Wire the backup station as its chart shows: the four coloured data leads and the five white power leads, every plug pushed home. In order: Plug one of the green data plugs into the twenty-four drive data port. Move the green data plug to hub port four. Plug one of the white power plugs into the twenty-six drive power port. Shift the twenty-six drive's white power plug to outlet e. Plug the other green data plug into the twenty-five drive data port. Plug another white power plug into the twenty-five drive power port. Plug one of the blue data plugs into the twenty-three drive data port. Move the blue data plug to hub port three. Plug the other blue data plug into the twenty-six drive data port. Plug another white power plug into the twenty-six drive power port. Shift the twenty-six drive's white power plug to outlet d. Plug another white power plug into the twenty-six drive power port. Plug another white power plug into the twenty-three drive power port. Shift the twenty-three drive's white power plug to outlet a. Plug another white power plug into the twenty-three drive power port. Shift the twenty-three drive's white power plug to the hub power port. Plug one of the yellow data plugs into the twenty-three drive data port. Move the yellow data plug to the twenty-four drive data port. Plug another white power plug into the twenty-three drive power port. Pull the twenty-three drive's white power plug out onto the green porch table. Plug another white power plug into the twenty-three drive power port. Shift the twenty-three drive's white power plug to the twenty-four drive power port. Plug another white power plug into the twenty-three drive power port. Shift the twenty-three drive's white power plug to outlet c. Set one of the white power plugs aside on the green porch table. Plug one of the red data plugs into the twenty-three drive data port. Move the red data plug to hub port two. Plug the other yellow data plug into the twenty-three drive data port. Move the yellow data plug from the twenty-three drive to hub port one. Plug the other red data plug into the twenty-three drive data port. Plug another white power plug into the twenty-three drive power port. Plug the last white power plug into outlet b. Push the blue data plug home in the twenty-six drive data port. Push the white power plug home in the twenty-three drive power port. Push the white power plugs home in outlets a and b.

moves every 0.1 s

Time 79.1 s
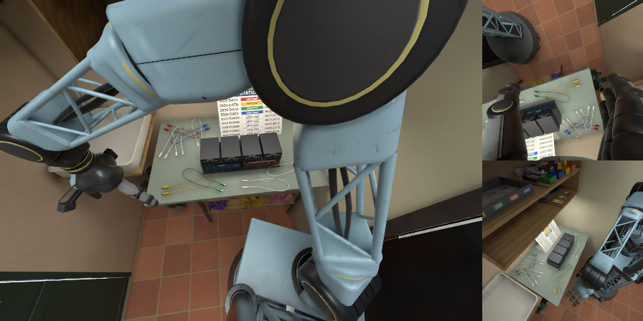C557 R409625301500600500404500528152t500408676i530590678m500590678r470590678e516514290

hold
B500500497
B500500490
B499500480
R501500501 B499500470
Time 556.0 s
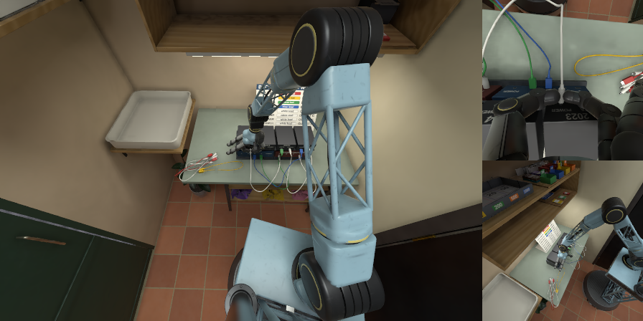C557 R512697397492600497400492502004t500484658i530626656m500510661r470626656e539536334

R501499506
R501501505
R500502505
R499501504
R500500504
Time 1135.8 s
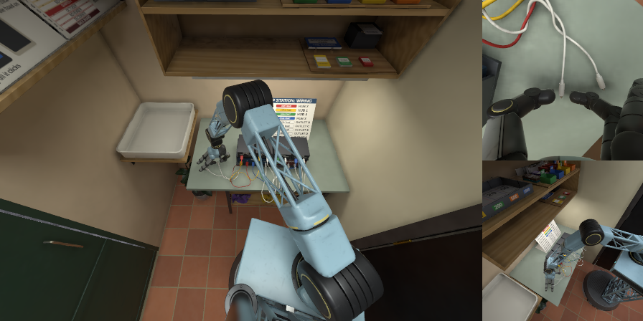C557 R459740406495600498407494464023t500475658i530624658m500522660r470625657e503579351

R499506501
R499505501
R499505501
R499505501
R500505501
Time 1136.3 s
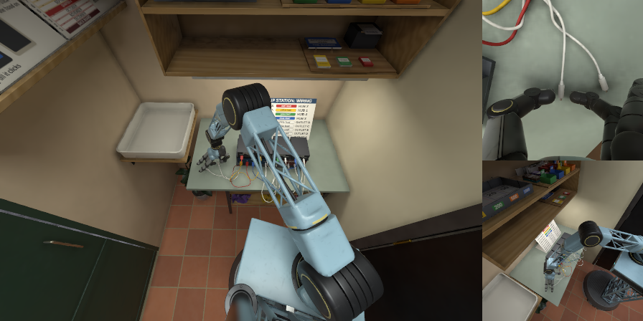C557 R459743407495600498407494464023t500475658i530624658m500522660r470625657e503582352

R500505500
R500505500
R500505499
R501505500
R501504500
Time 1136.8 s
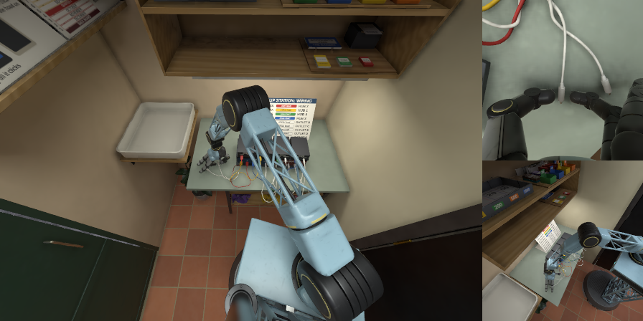C557 R459746407495600498407494464023t500475658i530624658m500522660r470625657e502584352

R500504500
R500504499
R500505499
R501504500
R500500500
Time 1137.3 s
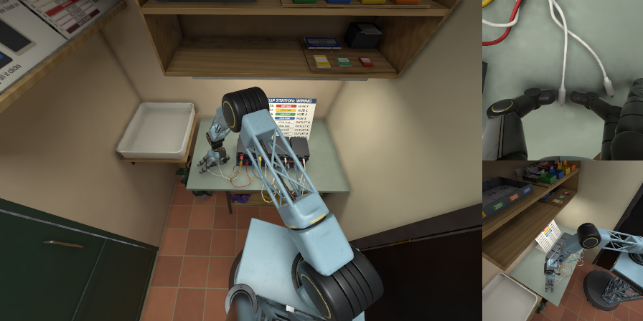C557 R459747407495600498407495464023t500476657i530624658m500522660r470625657e502585353

hold
hold
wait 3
R500499500t500500501
R500498500t500504501m500496501
Rt500505500
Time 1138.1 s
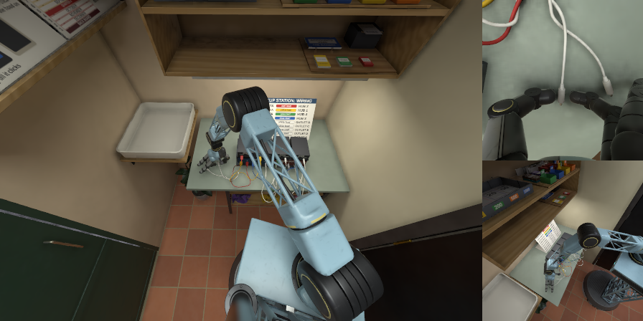C557 R459747407495600498407495464020t500477658i530624658m500521660r470625657e502585353

Rm500495500
Rt500504500m500495500
Rt500503500m500495500
Rt500503500m500495500
Rt500504500m500495500
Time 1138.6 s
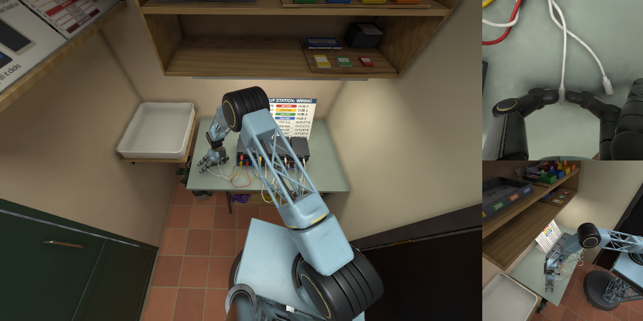C557 R459747407495600498407494464008t500482658i530624658m500514660r470625657e502585353

Rt500504500m500495500
Rt500499500m500498500
Rt500502498i500499500m500495497r500499501
Rt500503498i500498501m500493496r500498502
Rt500504498i500498501r500497503
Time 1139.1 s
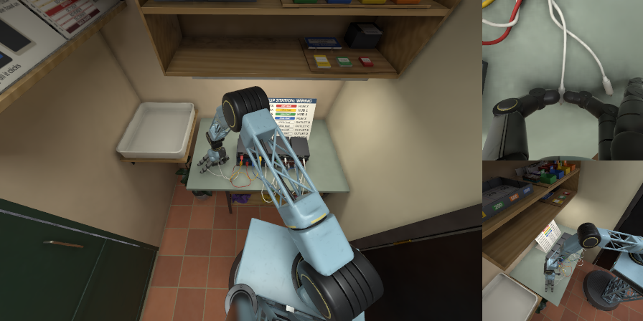C557 R459747407495600498407494464004t500483658i530619662m500511660r470624658e502585353

Ri500501499
Rm500495498r500498502
Ri500504497
Rr500499501
hold
